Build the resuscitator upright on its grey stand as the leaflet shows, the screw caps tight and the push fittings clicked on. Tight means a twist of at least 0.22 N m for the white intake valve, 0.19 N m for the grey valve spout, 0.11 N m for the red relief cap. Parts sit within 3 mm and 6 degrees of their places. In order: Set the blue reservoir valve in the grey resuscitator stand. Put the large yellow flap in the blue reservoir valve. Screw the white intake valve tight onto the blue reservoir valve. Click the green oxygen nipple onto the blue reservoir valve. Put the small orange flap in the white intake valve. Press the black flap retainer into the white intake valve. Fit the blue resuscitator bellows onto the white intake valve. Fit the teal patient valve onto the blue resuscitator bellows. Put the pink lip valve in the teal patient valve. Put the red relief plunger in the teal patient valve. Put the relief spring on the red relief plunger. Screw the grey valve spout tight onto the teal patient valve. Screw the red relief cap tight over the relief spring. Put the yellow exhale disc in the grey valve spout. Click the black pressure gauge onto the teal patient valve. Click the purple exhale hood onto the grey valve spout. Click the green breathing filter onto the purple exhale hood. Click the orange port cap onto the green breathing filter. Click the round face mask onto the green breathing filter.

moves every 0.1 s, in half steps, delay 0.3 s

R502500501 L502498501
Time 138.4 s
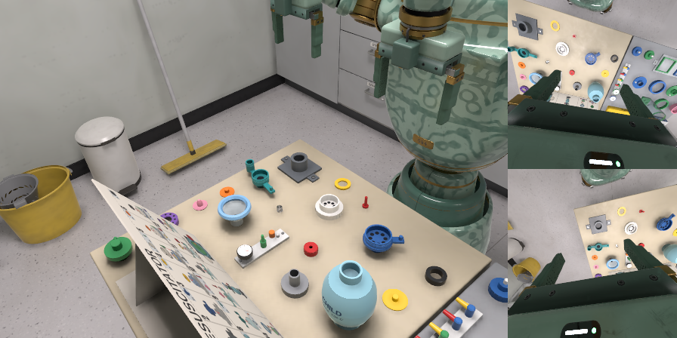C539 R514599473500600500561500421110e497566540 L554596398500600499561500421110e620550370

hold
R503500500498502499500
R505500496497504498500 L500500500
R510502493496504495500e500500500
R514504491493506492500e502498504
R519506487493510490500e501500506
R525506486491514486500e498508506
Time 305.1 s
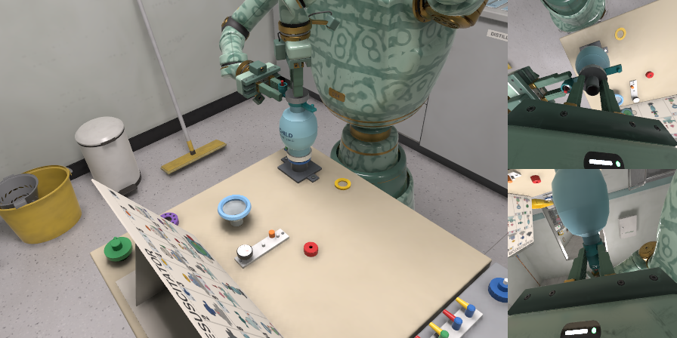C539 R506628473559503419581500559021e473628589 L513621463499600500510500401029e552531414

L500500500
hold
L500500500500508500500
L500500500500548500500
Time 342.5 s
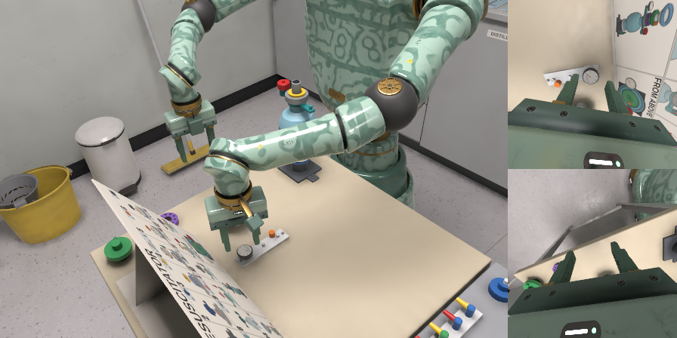C539 R449656459500600500590500544066e454594530 L478666391500600500402500478049e547597404

L505530506
L503532502
L500522500
L499510502499500502495
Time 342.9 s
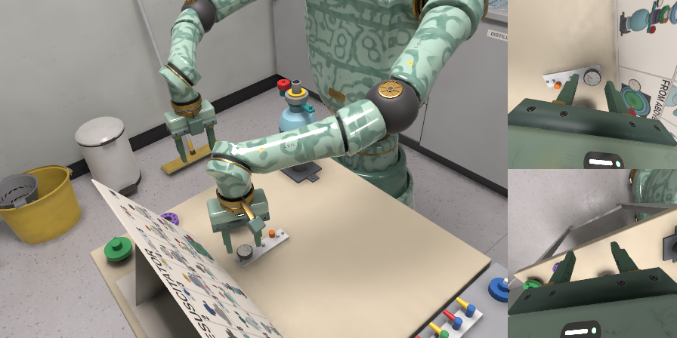C539 R449656459500600500590500544066e454594530 L479670392500600500402500478049e548599405

L502502501
L503500500500500500495
hold
L499498502500500500495
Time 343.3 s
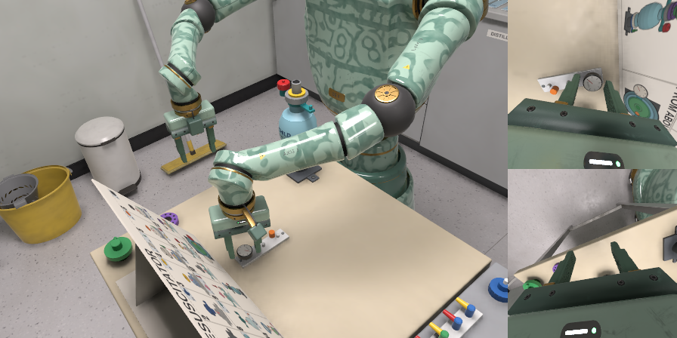C539 R449656459500600500590500544066e454594530 L479674392500600500402500478044e548601406

hold
L502498501500500500495
hold
R499498504 L502496501
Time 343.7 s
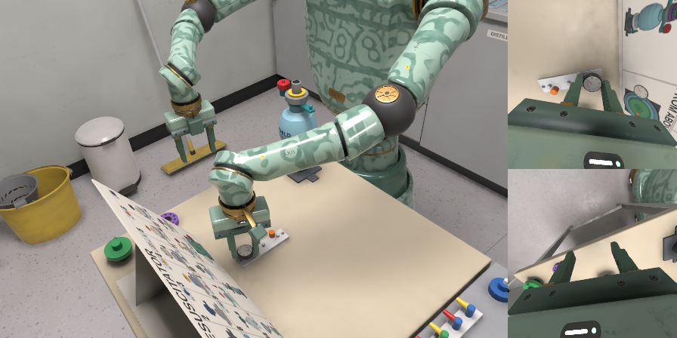C539 R449656459500600500590500544066e454594530 L479674392500600500402500478035e547601406

R488496526 L502482501
R472494552 L501466506500502500495
R459502577 L502446534500516500500
R454514590 L503430564500534500500
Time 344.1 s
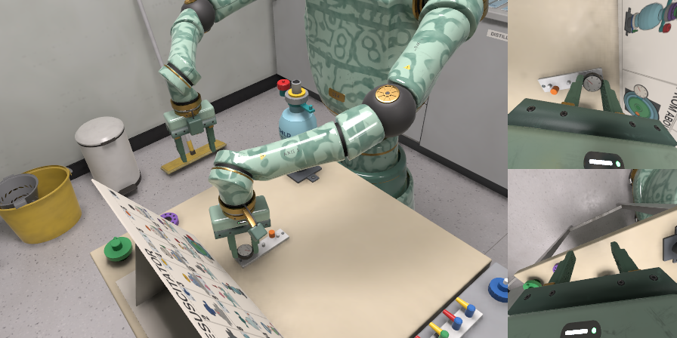C539 R448656461500600500590500544066e453593533 L479672392500600500402500478033e548600405

R461520578 L504422587498546499500e509462481
R473520554 L504424597500552497500
R488512526503500500500 L504432600501554498500
L505442595501552498500
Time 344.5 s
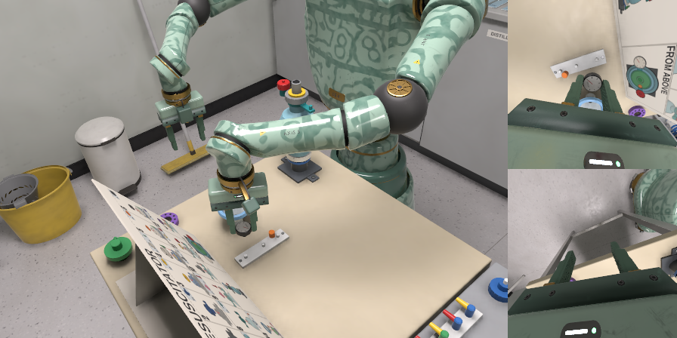C539 R438659479500600499590500544066e449595549 L479657406499600498400499504033e551594401

R500500500 L503460577501542498500
L502478556501530498500
L500490530501516498500
R501498498 L502496511
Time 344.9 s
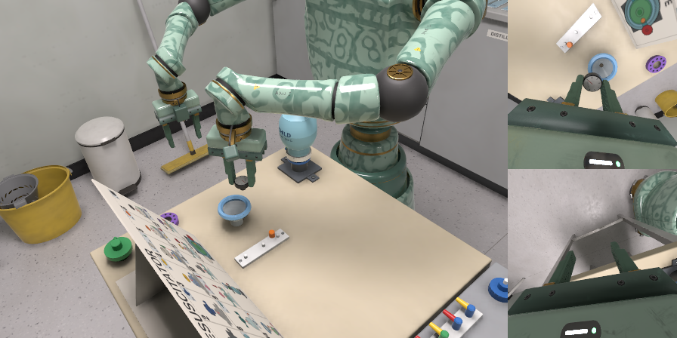C539 R437660481500600501590499544066e448595551 L479647422500600499406500535033e548589401

hold
hold
hold
B500498504
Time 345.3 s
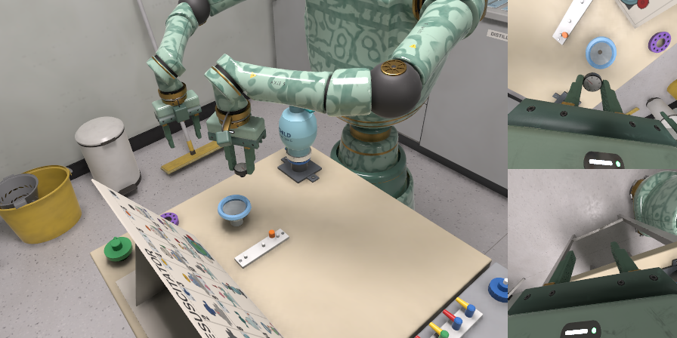C539 R437660481500600501590499544066e448595551 L479645426500600500409500542033e547588402

B499494511
B499489520
B498484529
B498479537
B498476544
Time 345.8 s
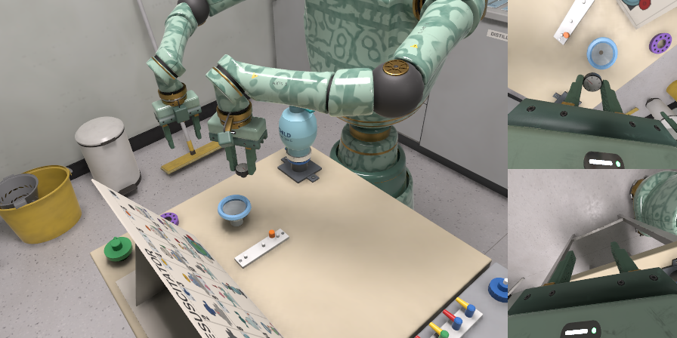C539 R437660479500600501589499547066e446595549 L481646425500600500408500539033e550588403

B497472551
B497468558
B497465563
B497462568
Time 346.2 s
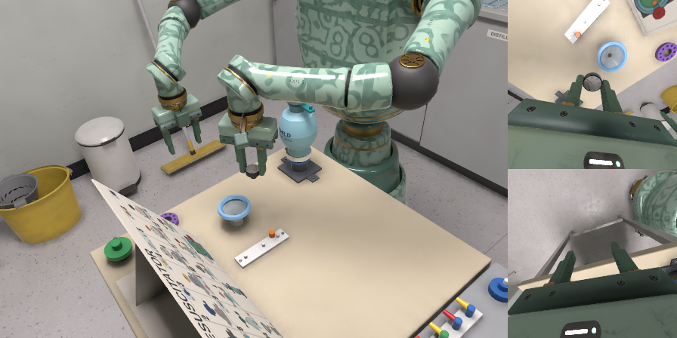C539 R438660472500600501583499556066e439595541 L488645423500600500404500528033e560588410

B497459573
B498457578
B498456581
B497455582
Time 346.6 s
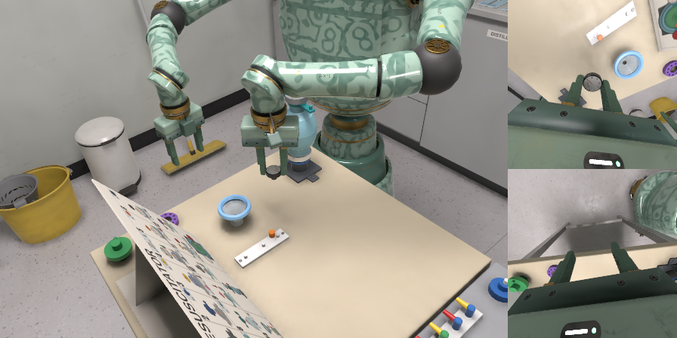C539 R442660460500600501571499571066e429595527 L500646422500600500400500509033e574588423

B497454583
B497453584
B497455582
B497455581
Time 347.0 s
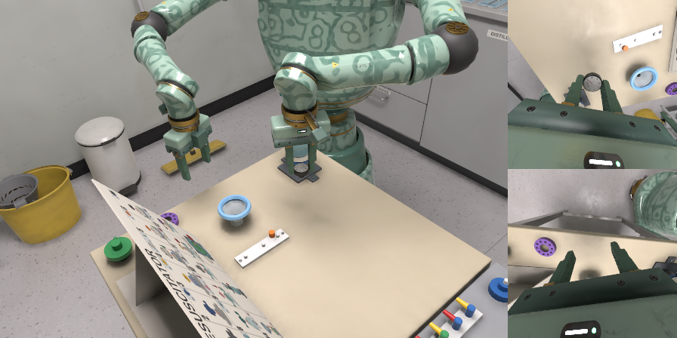C539 R450660446500600501551499586066e420595508 L515646423500600500401500485033e587588443

B498456578
B498458575
B497460573
B497462569
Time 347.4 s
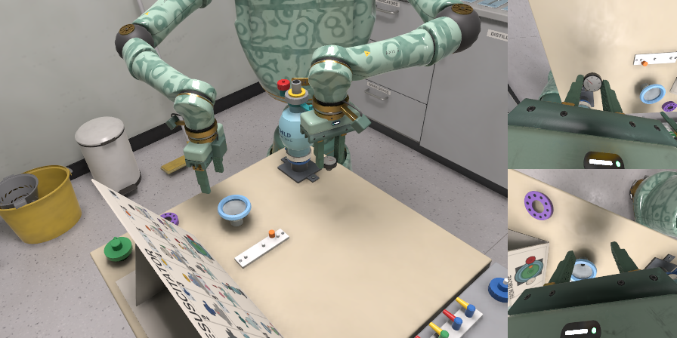C539 R461660434500600501529499596066e417595487 L530646428500600500408500461033e594588464

B497465563
B497470555
B498474548
B498477542
